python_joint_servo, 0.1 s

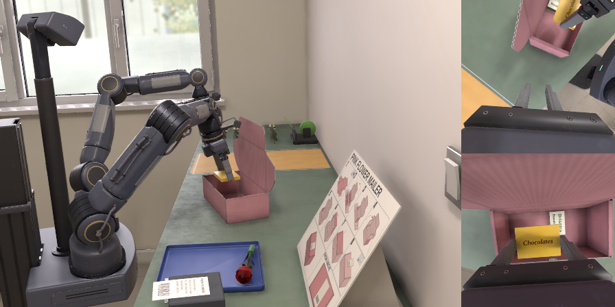R joints -11 42 44 81 -54 78 60, 496 25 111, 26 1 -97, 4 -100 0, 89. L joints 24 22 40 73 -23 88 -58, 495 246 182, 7 -20 -98, -94 -33 0, 30. Torso joints 400. Base. Camera 92 -1599 602, 24 94 -25, 96 -27 -5
right.servo_j([-0.188, 0.734, 0.764, 1.420, -0.934, 1.364, 1.043])
right.gripper.move(0.089)
left.servo_j([0.424, 0.378, 0.692, 1.277, -0.401, 1.534, -1.007])
left.gripper.move(0.030)
torso.move(0.400)
base.move(0.000, 0.000, 0.000)

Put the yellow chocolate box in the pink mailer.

right.servo_j([-0.237, 0.853, 0.728, 1.358, -0.996, 1.329, 1.086])
right.gripper.move(0.086)
left.servo_j([0.425, 0.379, 0.691, 1.279, -0.400, 1.531, -1.007])
torso.move(0.401)
